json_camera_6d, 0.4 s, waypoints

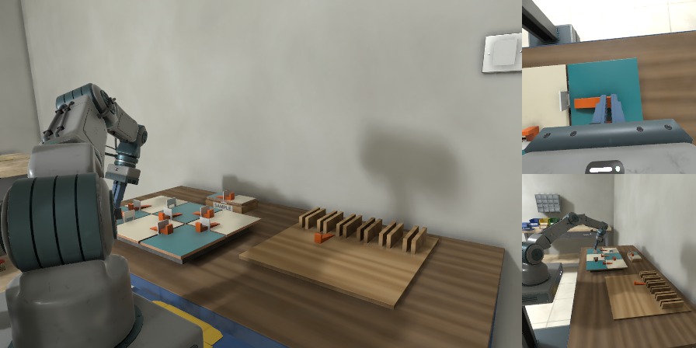R -447 94 1086, -21 97 -10, -80 -12 59, 7. Base. Camera 1202, -2 -98 -21
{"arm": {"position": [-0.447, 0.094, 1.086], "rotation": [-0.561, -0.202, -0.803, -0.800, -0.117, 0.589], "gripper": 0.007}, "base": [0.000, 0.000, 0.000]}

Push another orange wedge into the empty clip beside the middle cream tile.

{"arm": {"position": [-0.443, 0.103, 1.075], "rotation": [-0.567, -0.207, -0.797, -0.804, -0.072, 0.591], "gripper": 0.000}, "base": [0.000, 0.000, 0.000]}
